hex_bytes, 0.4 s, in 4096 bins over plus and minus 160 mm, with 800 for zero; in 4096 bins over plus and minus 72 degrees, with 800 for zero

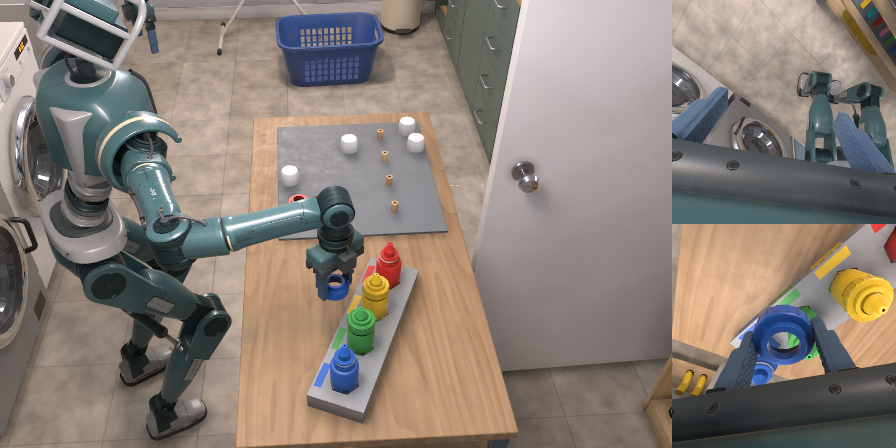R -4 1022 922, -1 100 -2, 75 2 66, 55. L -548 940 1797, 1 100 0, 55 0 -83, 110. Base. Camera 2017, 0 68 73, 100 0 0

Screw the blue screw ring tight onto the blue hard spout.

4565AA82280D80078D963800800800800800800000800800800
